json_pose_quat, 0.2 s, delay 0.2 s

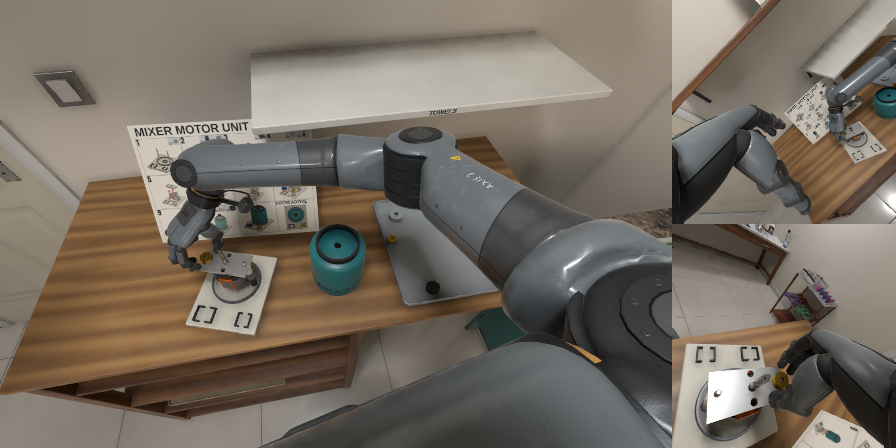R 526 127 1027, 0 -1 -100, -36 93 -1, 36, tips 17 20 123, 26 73 125, 6 73 125, -13 40 66. L 389 327 1487, 0 1 -100, -94 34 0, 96, tips 17 13 122, 29 -106 123, 6 -107 125, -18 -107 121. Base. Head -20 54. Camera 119 -26 1589, 56 -20 -80, -34 -94 0
{"right": {"position": [0.526, 0.127, 1.027], "rotation": [0.002, -0.185, 0.983, -0.003], "gripper": 0.036, "thumb": [0.017, 0.020, 0.123], "index": [0.026, 0.073, 0.125], "middle": [0.006, 0.073, 0.125], "ring": [-0.013, 0.040, 0.066]}, "left": {"position": [0.389, 0.327, 1.487], "rotation": [0.003, -0.572, 0.820, 0.003], "gripper": 0.096, "thumb": [0.017, 0.013, 0.122], "index": [0.029, -0.106, 0.123], "middle": [0.006, -0.107, 0.125], "ring": [-0.018, -0.107, 0.121]}, "base": [0.000, 0.000, 0.000], "head": [-0.343, 0.935]}

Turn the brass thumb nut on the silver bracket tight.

{"right": {"position": [0.527, 0.128, 1.027], "rotation": [0.000, -0.431, 0.902, -0.002], "gripper": 0.021, "thumb": [0.017, 0.029, 0.123], "index": [0.026, 0.064, 0.125], "middle": [0.006, 0.064, 0.125]}, "left": {"position": [0.390, 0.328, 1.487]}}
